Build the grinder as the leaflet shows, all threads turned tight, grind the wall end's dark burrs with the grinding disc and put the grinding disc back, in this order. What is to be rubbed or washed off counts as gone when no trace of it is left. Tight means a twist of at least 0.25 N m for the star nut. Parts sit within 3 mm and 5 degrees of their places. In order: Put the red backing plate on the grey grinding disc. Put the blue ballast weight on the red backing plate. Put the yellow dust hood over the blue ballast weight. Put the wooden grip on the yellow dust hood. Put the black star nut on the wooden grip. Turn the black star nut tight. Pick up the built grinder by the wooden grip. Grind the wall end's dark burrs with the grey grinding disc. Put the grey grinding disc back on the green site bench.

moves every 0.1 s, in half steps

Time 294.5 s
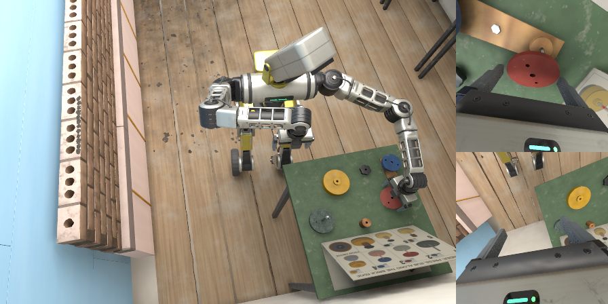C568 R551760362500600500600500507110e481718374 L675840334501600494533494406110e667774409

L500500500500500500460
L500500500500500500460
L500500500500500500490
L500500500500500500490
L500500500500500500490
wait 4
L500492500
L498484499
L496470498503502503500
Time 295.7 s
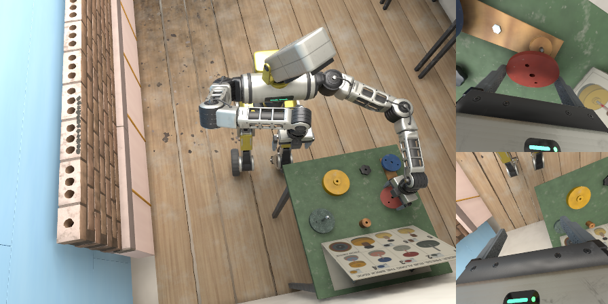C568 R551760362500600500600500507110e481718374 L675839334501600494533494406099e667774409

L492460499506504505500
L475452491508508508500
L458448481503514512500
L439450471500520515500
L422456463500524515500
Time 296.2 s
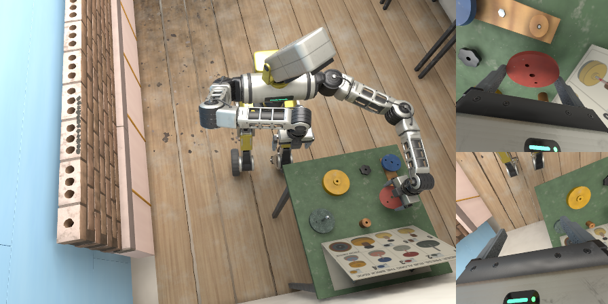C568 R551760362500600500600500507110e481718374 L667826330491600497523500403099e664771404

L413464459498522514500
L409470458498520514500
L410474456498518514500
L410476456499518513500
L408478457499518513500
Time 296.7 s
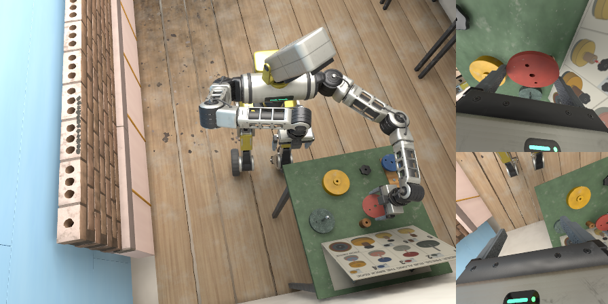C568 R551760362500600500600500507110e481718374 L642818319478598499504500400099e656770391

L408480457501518513500
L409484458500520515500
L409486458500522515500
L418486463502522516500
L431488469503522517500
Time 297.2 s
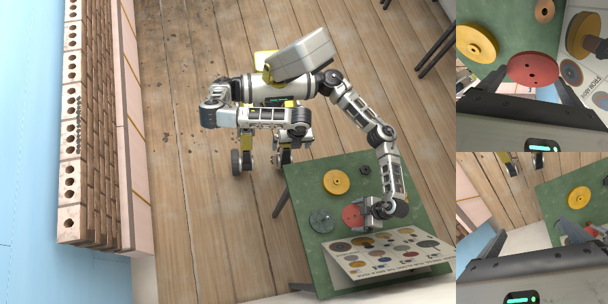C568 R551760362500600500600500507110e481718374 L620814308467594505486500401099e640769376

L454492480501518512500
L474496490500512509500
L490498498500506504500
hold
hold
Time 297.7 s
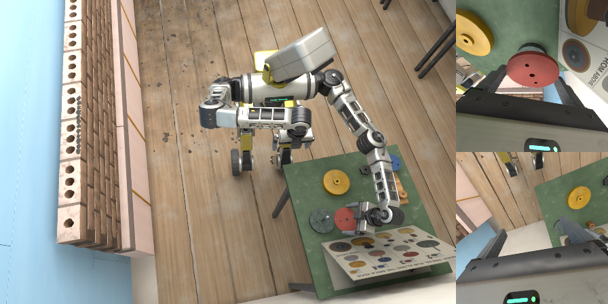C568 R551760362500600500600500507110e481718374 L611813305459591510475500403099e630768371

hold
hold
L490500502
L476500505
L456500511
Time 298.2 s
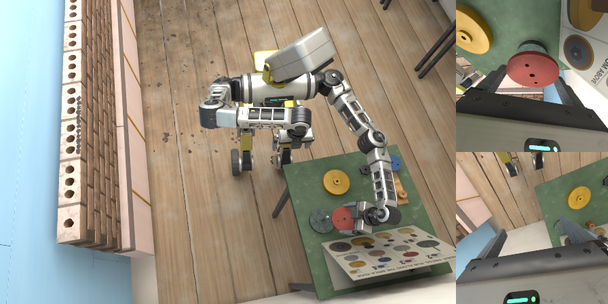C568 R551760362500600500600500507110e481718374 L608813305460591510475500403099e631769371

L441500515
L440502517
L448506514
L466514507
L483522503
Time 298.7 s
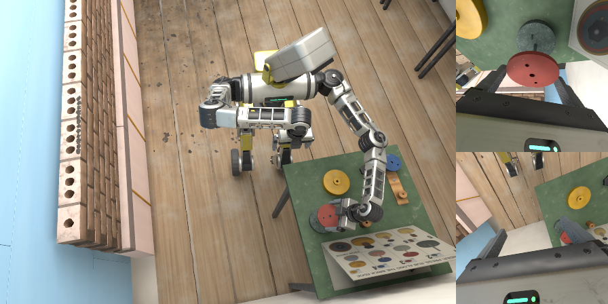C568 R551760362500600500600500507110e481718374 L595815309460591510475500403099e634772373

L493534501
L497544501
L500556500
L501562498
L502568501501500498500
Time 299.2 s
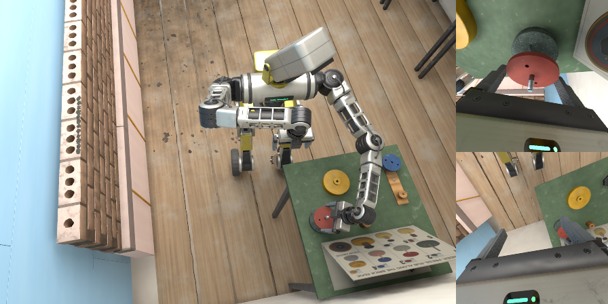C568 R551760362500600500600500507110e481718374 L594827309459591511475500403099e633778373

L500558500
L500546500
L500536500
L500524500
L500514500
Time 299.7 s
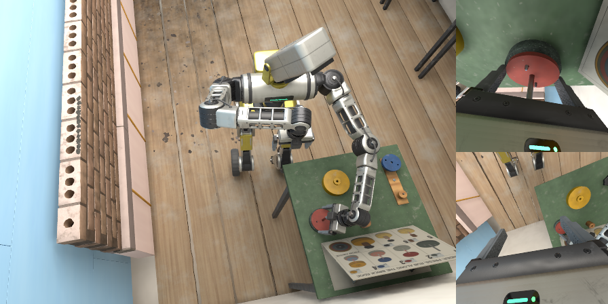C568 R551760362500600500600500507110e481718374 L594839309460591511475500403099e631783373

L500506500
hold
hold
L500504500500500500511
hold
hold
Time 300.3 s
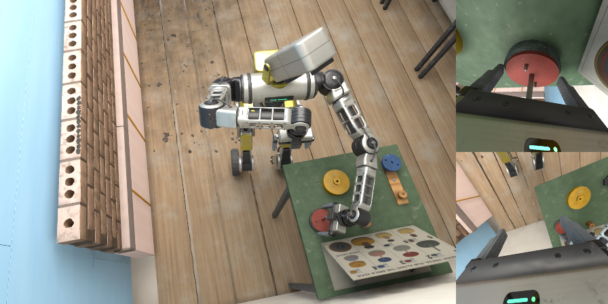C568 R551760362500600500600500507110e481718374 L594839309459591510475500403110e631783373

hold
L505498504501500498500
L513488510500500496500
L530474520498500495500e544478519
L552462536498500490500e565472536
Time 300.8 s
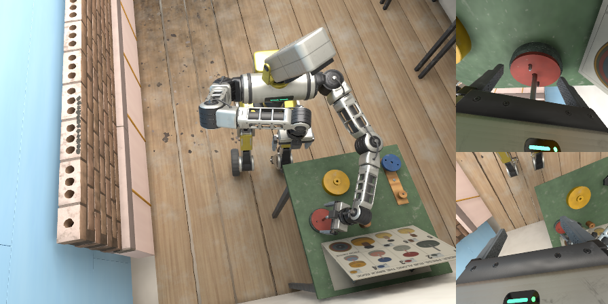C568 R551760362500600500600500507110e481718374 L596838310461592510475500403110e636781375

L569462552497500488500
L579466559497500488500
L583476563499500488500
L585480564498500490500
L585482564498500490496
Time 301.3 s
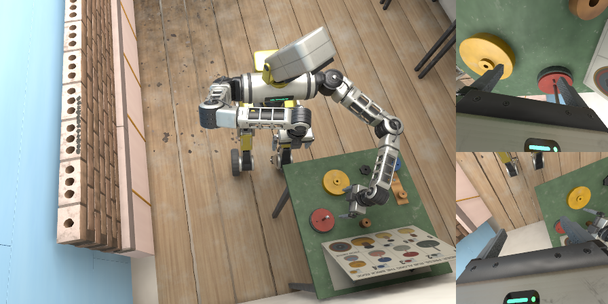C568 R551760362500600500600500507110e481718374 L618829327472596507475500403110e656776392

L584484566500500491500
L584486566500500491500
L584490566499500493500
L585490564499500493500
L587490565500500491500
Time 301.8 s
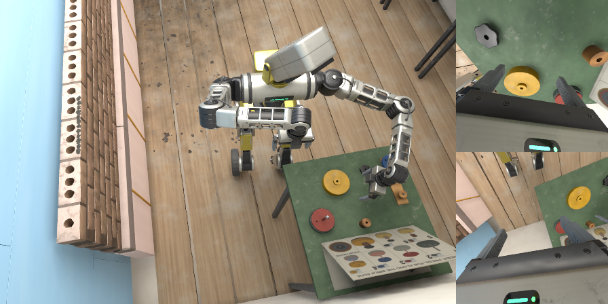C568 R551760362500600500600500507110e481718374 L641825345480598505475500403106e668772412

L586492567500500491500
L586492567498500490500
L585492564498500490500
L585494564498500490500
L585496564499500488500
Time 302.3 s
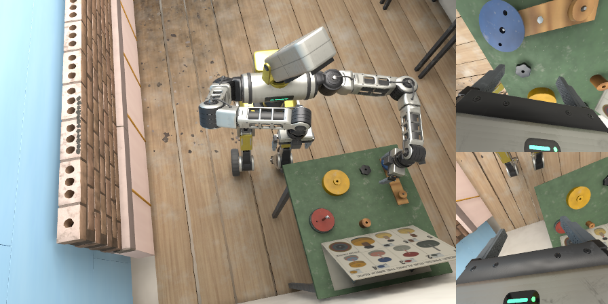C568 R551760362500600500600500507110e481718374 L665823363489599502475500403106e673767433

L583494563498500486500
L569494551498500486500
L548498535497500488500
L527500518
L511500509
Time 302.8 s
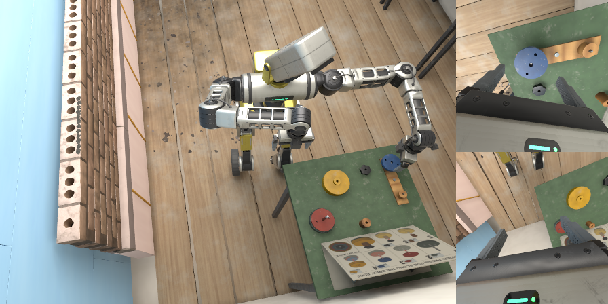C568 R551760362500600500600500507110e481718374 L681822375500600500475500403106e673764446

L502500501501500498500
hold
hold
L500500500
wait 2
L500510500
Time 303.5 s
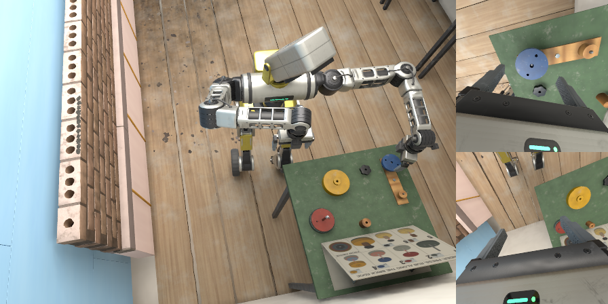C568 R551760362500600500600500507110e481718374 L681822375500600500475500403106e673764446

L500522500
L500538500
L499552502
L501554503
L502544501
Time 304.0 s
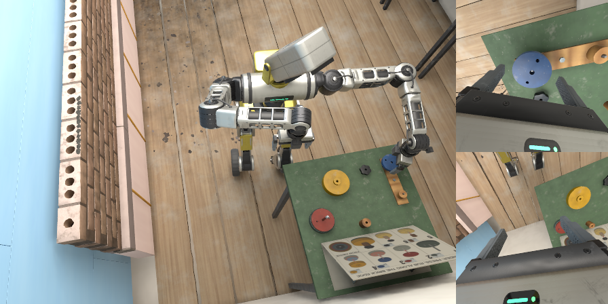C568 R551760362500600500600500507110e481718374 L681833375500600501475501403106e673765445

L500530500
L500518500
L500508500499500502500
hold
hold
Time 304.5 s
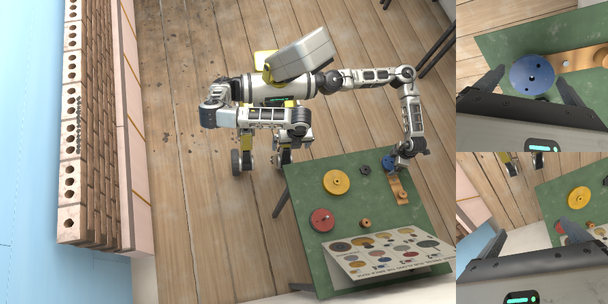C568 R551760362500600500600500507110e481718374 L681838375499600500475500403106e673765444

L500498500500500500460
L500498500500500500460
L500500500500500500460
L500500500498500499490
L500500500500500500490
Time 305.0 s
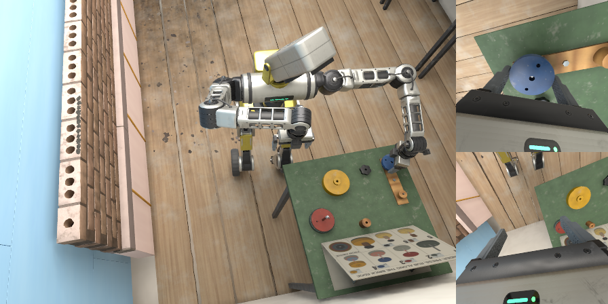C568 R551760362500600500600500507110e481718374 L681837375500600500475500403083e673765445

L500500500500500500490
hold
hold
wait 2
L500492500
L497480497
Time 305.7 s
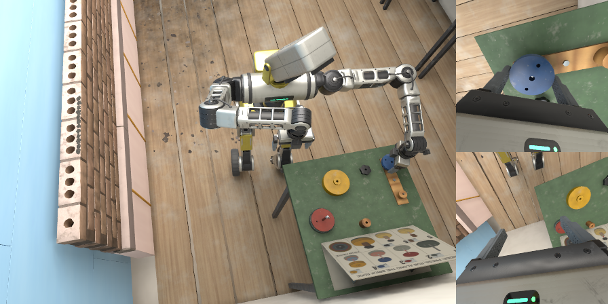C568 R551760362500600500600500507110e481718374 L681837375499600500475500403083e673765445

L486460487498494499500
L471446476500488500500
L452440461500482500500
L436448447500478500500
L425460438500478500500
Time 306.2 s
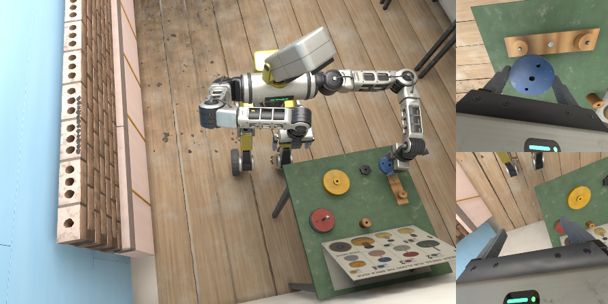C568 R551760362500600500600500507110e481718374 L669824365500600500490500401083e673766439

L420470434500482500500
L420474434500482500500e493508422
L420476434500482500500e487504420
L420478434498484499500e481504419
L417482435500486500500e476504417
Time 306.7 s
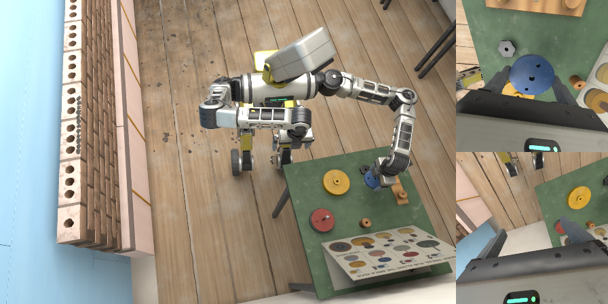C568 R551760362500600500600500507110e481718374 L650819349500600500505500400083e670769418

L418484433500484500500
L418484433498484499500
L418484433497484501500
L417486435499484502500
L417488435500482500500
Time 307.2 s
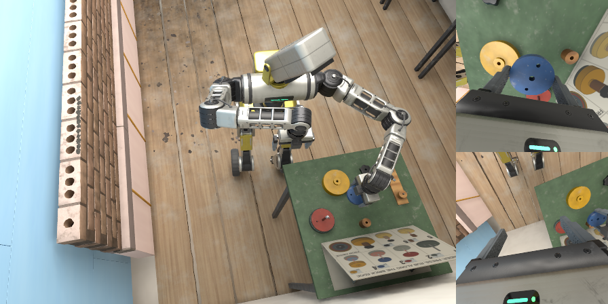C568 R551760362500600500600500507110e481718374 L625815329499600501521501402083e659770395

L418488433498480499500
L423488437498478499500
L432490446498476499500
L452492461498480499500
L471494476500488500500
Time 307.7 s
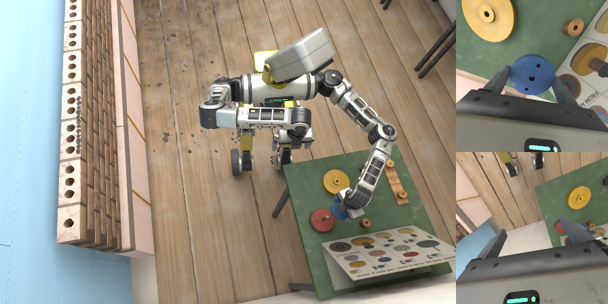C568 R551760362500600500600500507110e481718374 L608814315500600500540500408083e643769378

L489496491499494502500
hold
hold
hold
hold
L489496495
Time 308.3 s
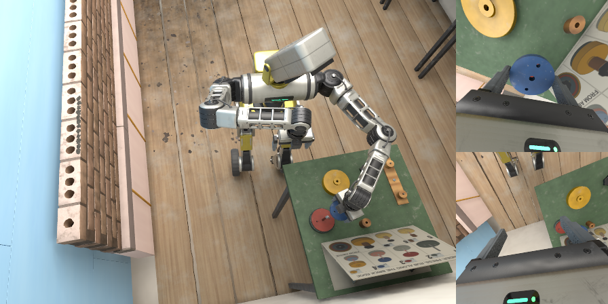C568 R551760362500600500600500507110e481718374 L607814314500600500541500409083e641769377

L476496489500498500500
L459496484
L450498480
L457506483
L473514488500498500500
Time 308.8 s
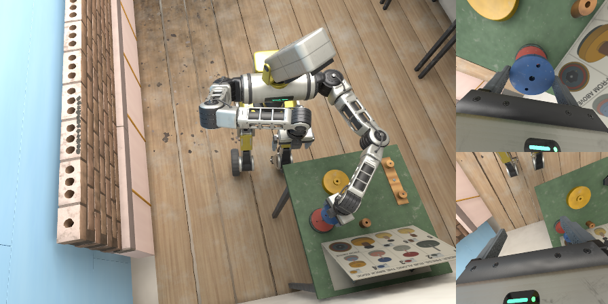C568 R551760362500600500600500507110e481718374 L598814310500600500542500409083e633768372

L487524494
L495534498
L498546499
L499556502
L499558502
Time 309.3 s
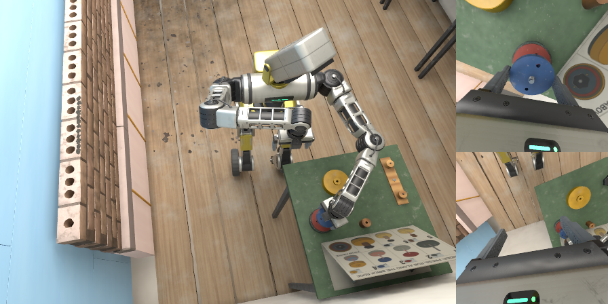C568 R551760362500600500600500507110e481718374 L595826309500600500543500410083e631774372

L502554501
L500544500
L499534502
L500520500
L500510500
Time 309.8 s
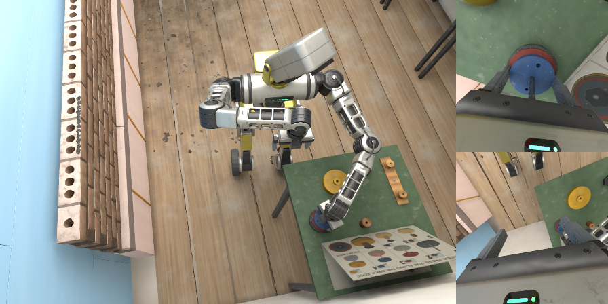C568 R551760362500600500600500507110e481718374 L596838309500600500543500410083e630779372

L500502500
L499500502
hold
hold
L499502502500500500524
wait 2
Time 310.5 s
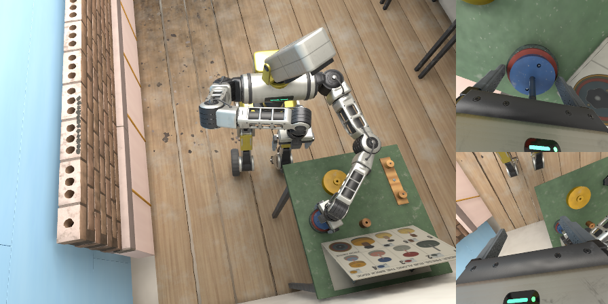C568 R551760362500600500600500507110e481718374 L595839309499600500543500410108e631779372

hold
L503494503
L507482510
L513466525
L523452547
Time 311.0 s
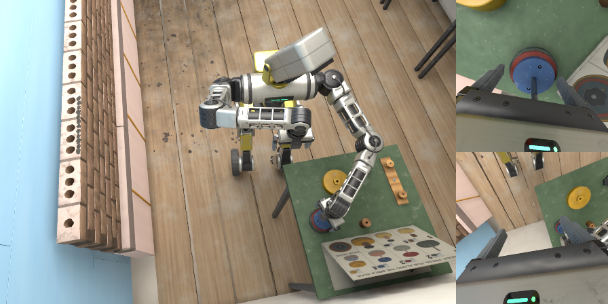C568 R551760362500600500600500507110e481718374 L596836311500600500543500410107e634778374

L533450569501500498460
L539458585501500498460
L544470594502500501468
L546478597502500501500
L546484599
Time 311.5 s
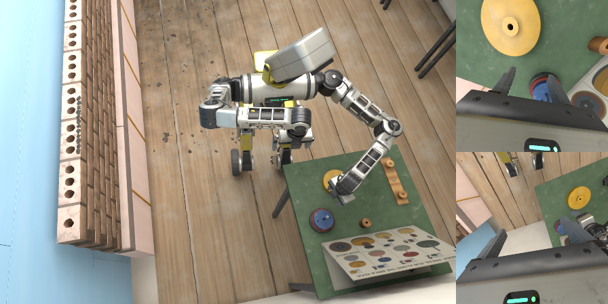C568 R551760362500600500600500507110e481718374 L607825334500600499543499410064e654774389

L543488596
L535494579
L526498555
L515498531
hold
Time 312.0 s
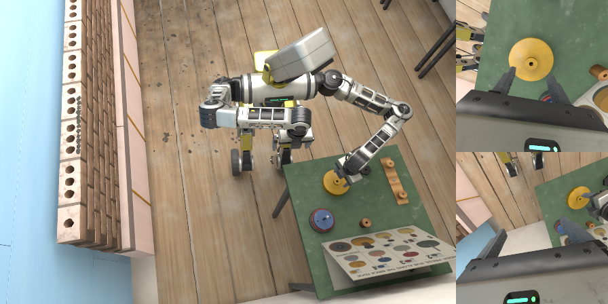C568 R551760362500600500600500507110e481718374 L615823352500600499543499410064e665773405

L501500503
hold
hold
hold
L500510500
L500522500
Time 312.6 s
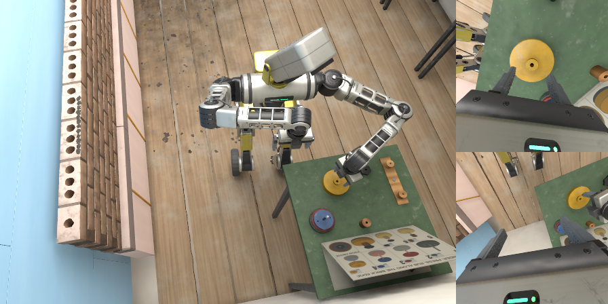C568 R551760362500600500600500507110e481718374 L616823352500600500543500410064e665773405

L500540500
L500552500
L499552502
L499544502
L500530500
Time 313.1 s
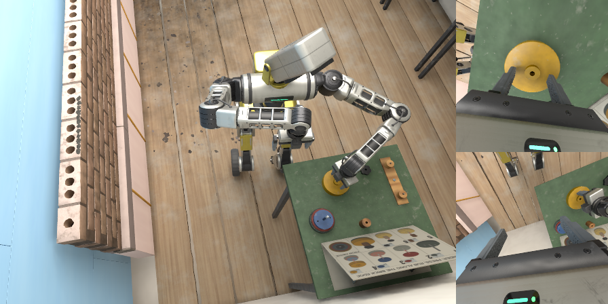C568 R551760362500600500600500507110e481718374 L615836353500600500543500410064e665777405

L500518500
hold
L500502500
L500500500500500500460
L500500500500500500460
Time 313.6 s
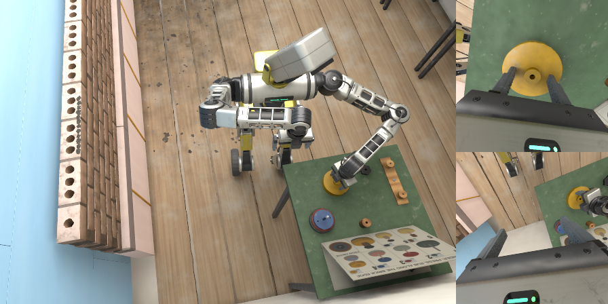C568 R551760362500600500600500507110e481718374 L615838353500600500543500410063e664778405

L500500500500500500460
L500500500500500500468
hold
hold
L500492500
L500484500
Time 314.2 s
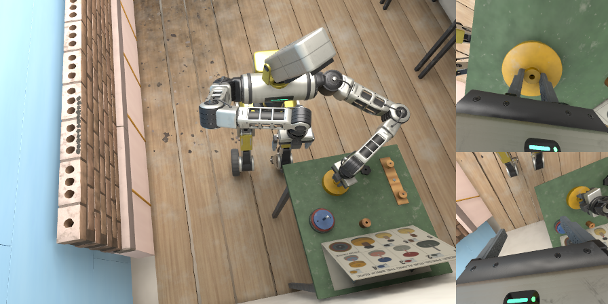C568 R551760362500600500600500507110e481718374 L615837353500600500543500410031e664778405

L501464494e500482496
L500446485
L497434468
L493432451
L493434438
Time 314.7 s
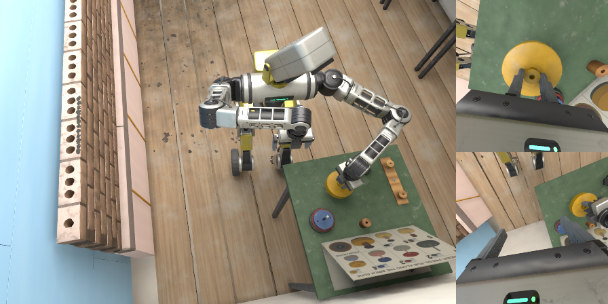C568 R551760362500600500600500507110e481718374 L615822344500600500543500410031e662773400

L491442431
L492448424
L492454420
L492458420
L491464426
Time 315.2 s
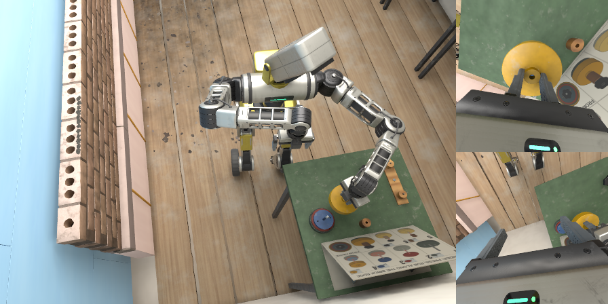C568 R551760362500600500600500507110e481718374 L613809324500600501543501410031e651768385

L493474442
L497486463
L499494482
hold
hold
hold
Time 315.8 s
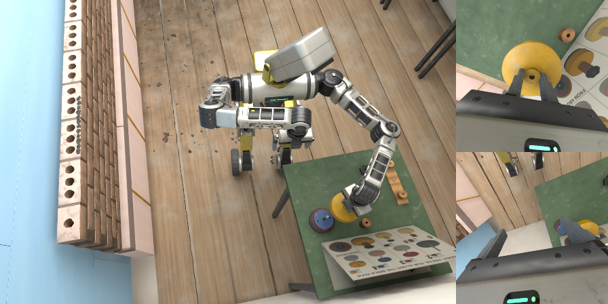C568 R551760362500600500600500507110e481718374 L612806317500600500543500410031e644766379

hold
L491500496
L478500490
L460498482
L446500474
L442506472
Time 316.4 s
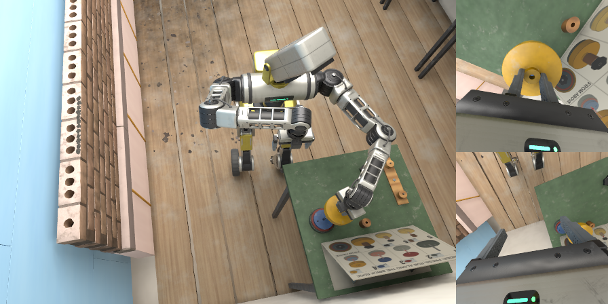C568 R551760362500600500600500507110e481718374 L604806313500600500543500410031e638765375

L448514475
L463526484
L480534491
L491536496
L495534498
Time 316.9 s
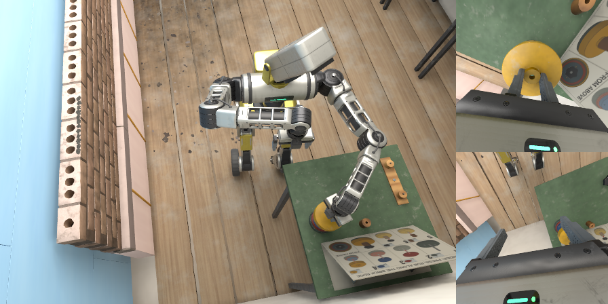C568 R551760362500600500600500507110e481718374 L595813309500600500543500410031e630768371

L498532499
L500530500
L502532501
L500532500
L500534500
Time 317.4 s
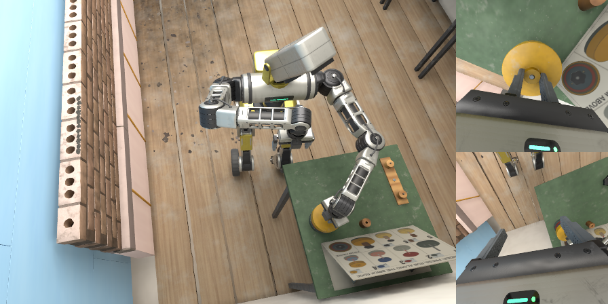C568 R551760362500600500600500507110e481718374 L595822309500600500543500410031e631772371

L500534500
L500532500
L500532500
L500532500
L500530500
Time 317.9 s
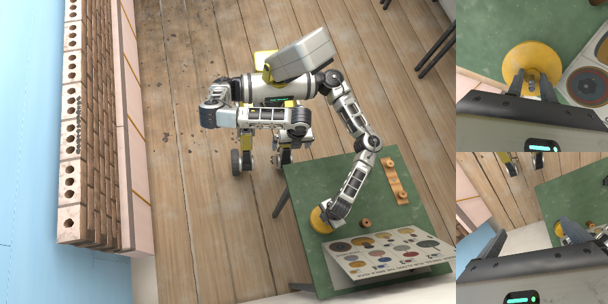C568 R551760362500600500600500507110e481718374 L595831309500600500543500410031e630776372

L500522500
L500514500
hold
hold
hold
L500504500500500500524
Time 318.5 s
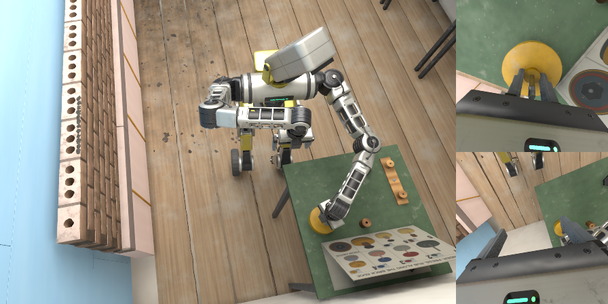C568 R551760362500600500600500507110e481718374 L595834309500600500543500410031e630778372

hold
hold
hold
L504498502499498502500
L506488501498494504500
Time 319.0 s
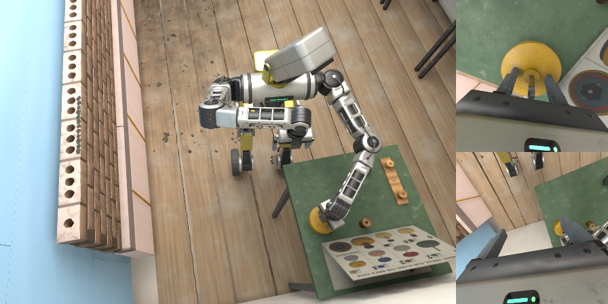C568 R551760362500600500600500507110e481718374 L595834309500600500543500410055e631778372

L521474498495484511500
L539464496487470520500
L560466494482460527515
L576478492480460526500
L583490491479462523500
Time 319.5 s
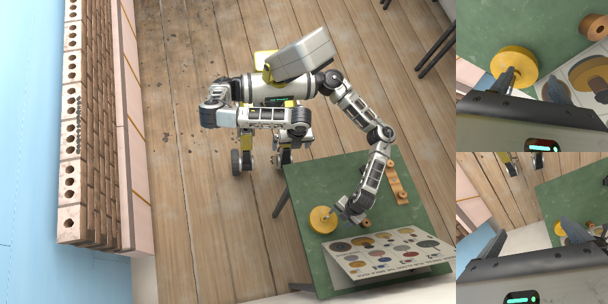C568 R551760362500600500600500507110e481718374 L608827307484598485566499425070e646778382

L587498491479462523500
L590502490478462521500
L590506490475462517500
L584508489471460516500
L577508490469458515500
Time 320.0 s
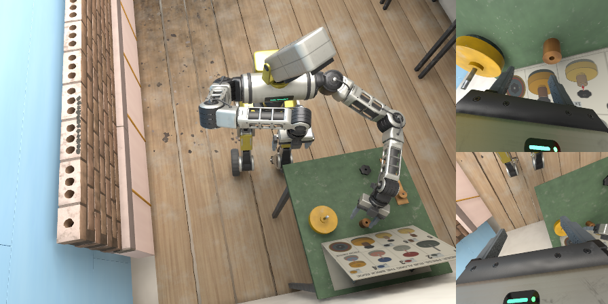C568 R551760362500600500600500507110e481718374 L632827305478587456589500454070e660781399

L561506492473462512500
L537502495479474508500
L517502497487486505500
L505500498495494502500
hold
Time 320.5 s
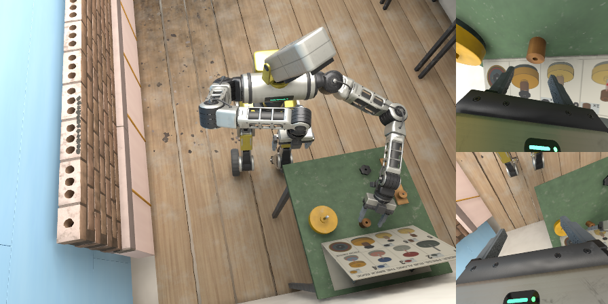C568 R551760362500600500600500507110e481718374 L641828303483577438597500474070e665782408

hold
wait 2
L500510500
L500522500
L498542499e497504497
L499554497499498497500e495510496
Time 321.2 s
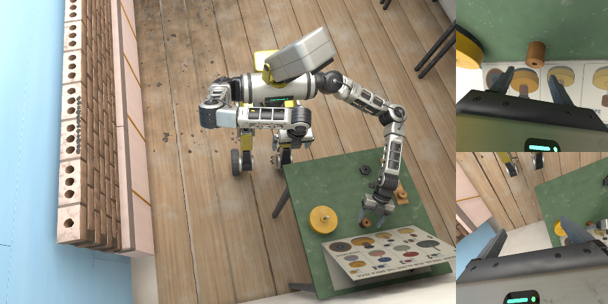C568 R551760362500600500600500507110e481718374 L641831303483577438597500474070e664783408

L501552498
L500546500
L500530500
L499518502
hold
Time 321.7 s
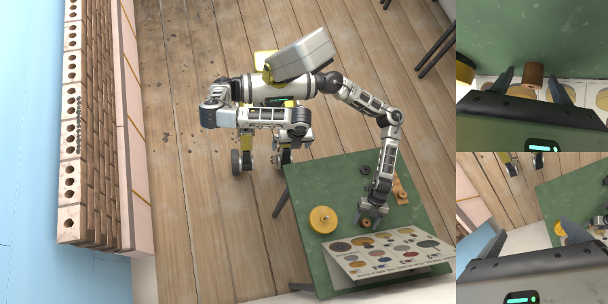C568 R551760362500600500600500507110e481718374 L641843303484577438597499475070e663786407

L500502500
L501500498500500500460
L501500498500500500460
L500500500500500500460
L500500500500500500490
L500500500500500500490
